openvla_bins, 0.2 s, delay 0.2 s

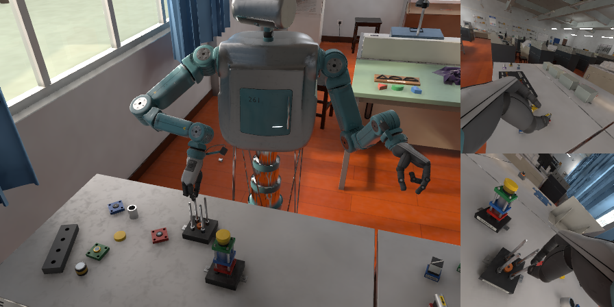R -126 150 1275, 3 84 55, -45 50 -74, 0, tips 15 36 124, 16 54 126, 7 44 69. L 516 98 1040, -30 92 -25, -91 -20 36, 11, tips 15 -28 124, 15 -66 125, 6 -44 74. Base. Camera 1770, -4 -83 -55

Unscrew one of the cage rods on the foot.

129 128 128 126 67 88 0 128 128 128 128 128 128 128 128 127 128 128 128 128 128 128 32 128 128 128 128 128 128 128 128 128 128 128 128
